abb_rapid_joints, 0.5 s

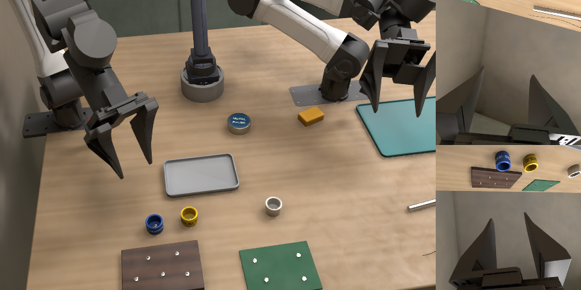R joints 28 -28 136 21 90 -2, 335 -155 986, 70 37 -62, -48 88 -2, 50. L joints -52 -71 165 20 25 -18, 268 326 981, 95 -25 -17, 24 97 -6, 75. Camera 844 -101 1553, -68 11 -72, 16 99 0
T_ROB_R: MoveAbsJ [28.1,-28.4,135.6,21.0,90.3,-1.5], vmax, fine, tool0;
T_ROB_R: g_MoveTo 50.0;
T_ROB_L: MoveAbsJ [-52.0,-71.0,164.9,20.0,25.4,-18.4], vmax, fine, tool0;
T_ROB_L: g_MoveTo 75.0;

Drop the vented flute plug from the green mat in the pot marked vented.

T_ROB_R: MoveAbsJ [28.1,-33.0,136.9,24.4,90.3,-2.0], vmax, fine, tool0;
